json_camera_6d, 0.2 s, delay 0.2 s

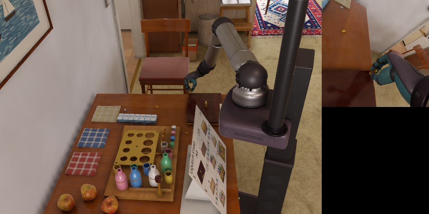R 183 -109 2002, 6 79 61, -81 -31 49, 4, tips 15 37 124, 24 56 125, 7 55 125, -10 43 56, -22 41 51. Base. Camera 1200, -7 -79 -61
{"arm": {"position": [0.183, -0.109, 2.002], "rotation": [-0.583, 0.523, -0.622, -0.810, -0.315, 0.495], "gripper": 0.004, "thumb": [0.015, 0.037, 0.124], "index": [0.024, 0.056, 0.125], "middle": [0.007, 0.055, 0.125], "ring": [-0.010, 0.043, 0.056], "little": [-0.022, 0.041, 0.051]}, "base": [0.000, 0.000, 0.000]}

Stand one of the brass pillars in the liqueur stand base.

{"arm": {"position": [0.184, -0.107, 2.006], "rotation": [-0.583, 0.523, -0.622, -0.810, -0.315, 0.495], "gripper": 0.000, "thumb": [0.016, 0.047, 0.120], "index": [0.023, 0.051, 0.123], "middle": [0.006, 0.052, 0.123], "ring": [-0.011, 0.042, 0.056], "little": [-0.021, 0.040, 0.052]}, "base": [0.000, 0.000, 0.000]}
